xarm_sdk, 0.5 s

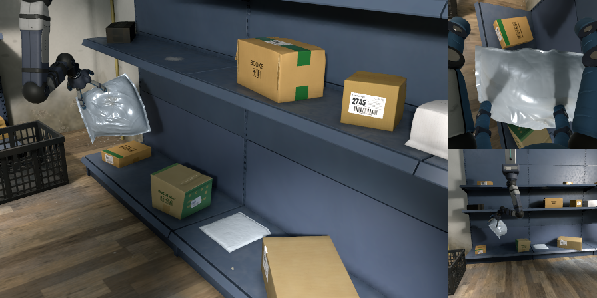R 233 254 633, 50 54 -67, 73 -69 -1, 150, tips 0 -86 147, 86 0 146, 0 85 147, -87 0 146. Base. Camera -472 -1853 1217, 53 76 -38, 82 -57 1
arm.set_servo_cartesian([233.3, 254.4, 633.5, -179.1, -47.7, 46.0])
arm.set_gripper_position(850)
arm.move_thumb(0.0, -85.7, 146.7)
arm.move_index(85.9, 0.2, 146.3)
arm.move_middle(0.3, 84.9, 146.7)
arm.move_ring(-87.0, 0.2, 146.2)
base.move(0.0, 0.0, 0.0)

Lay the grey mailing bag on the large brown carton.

arm.set_servo_cartesian([235.9, 252.2, 634.4, -180.2, -47.9, 46.9])
arm.set_gripper_position(848)
arm.move_thumb(0.0, -86.6, 146.8)
arm.move_index(85.4, 0.2, 147.1)
arm.move_middle(4.3, 88.8, 144.8)
arm.move_ring(-85.6, 0.4, 146.8)
base.move(-2.2, 29.0, 0.0)
